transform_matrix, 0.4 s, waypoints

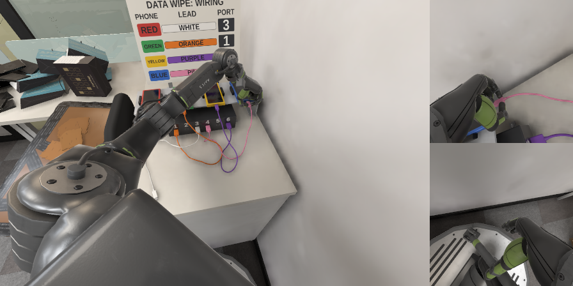R 43 -219 411, 13 57 -81, 9 -82 -57, 96, tips 15 -12 123, 21 106 124, 4 106 125, -13 107 122, -28 104 102. L 622 274 986, 1 0 -100, -78 63 -1, 2, tips 17 -35 106, 19 -58 108, 6 -45 63, -10 -43 56, -22 -42 51. Base. Head 37 50. Camera 83 47 1434, 51 38 -77, 60 -80 0
right matrix: 0.988 0.089 0.125 0.043 0.001 -0.819 0.574 -0.219 0.154 -0.567 -0.809 0.411; gripper: 0.096; thumb: 0.015 -0.012 0.123; index: 0.021 0.106 0.124; middle: 0.004 0.106 0.125; ring: -0.013 0.107 0.122; little: -0.028 0.104 0.102
left matrix: -0.628 -0.778 0.011 0.622 -0.778 0.628 -0.001 0.274 -0.006 -0.009 -1.000 0.986; gripper: 0.002; thumb: 0.017 -0.035 0.106; index: 0.019 -0.058 0.108; middle: 0.006 -0.045 0.063; ring: -0.010 -0.043 0.056; little: -0.022 -0.042 0.051
base: 0.000 0.000 0.000
head: 0.639 0.873

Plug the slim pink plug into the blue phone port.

left matrix: -0.628 -0.779 0.012 0.624 -0.779 0.628 -0.001 0.275 -0.007 -0.009 -1.000 0.983; gripper: 0.000; thumb: 0.020 -0.053 0.096; index: 0.023 -0.040 0.095; middle: 0.006 -0.044 0.063; ring: -0.011 -0.043 0.056; little: -0.021 -0.042 0.051
